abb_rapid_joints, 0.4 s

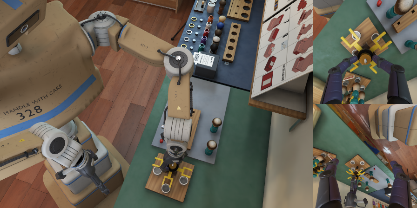R joints 114 0 -109 107 -54 10 33, 325 1 273, 6 21 -98, -97 25 0, 126, tips 0 -74 146, 0 74 147. L joints 91 22 -110 75 -71 5 45, 449 242 155, 0 0 -100, 15 99 0, 35, tips 0 26 146, 0 -26 147. Torso joints 618. Base. Camera 661 -63 1151, -39 38 -84, 66 75 2
T_ROB_R: MoveAbsJ [114.0,0.4,-109.1,107.0,-54.2,10.3,33.5], vmax, fine, tool0;
T_ROB_R: g_MoveTo 126.1;
T_ROB_R: Set_thumb [0.0,-74.5,146.1];
T_ROB_R: Set_index [0.0,73.7,146.7];
T_ROB_L: MoveAbsJ [90.8,22.5,-110.2,75.3,-70.7,5.2,45.3], vmax, fine, tool0;
T_ROB_L: g_MoveTo 35.5;
T_ROB_L: Set_thumb [0.0,26.1,145.6];
T_ROB_L: Set_index [0.0,-26.0,147.0];
Set_torso [618.2];
Set_base [0.0,0.0,0.0];

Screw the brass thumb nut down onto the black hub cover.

T_ROB_R: MoveAbsJ [114.2,0.4,-109.0,107.0,-54.3,10.4,33.5], vmax, fine, tool0;
T_ROB_R: Set_thumb [0.0,-74.4,146.1];
T_ROB_R: Set_index [0.0,73.6,146.8];
T_ROB_L: MoveAbsJ [90.4,22.4,-109.3,74.7,-71.4,5.0,95.3], vmax, fine, tool0;
T_ROB_L: g_MoveTo 35.6;
T_ROB_L: Set_thumb [0.0,25.6,145.5];
T_ROB_L: Set_index [0.0,-26.1,146.9];
Set_base [0.2,0.0,0.0];
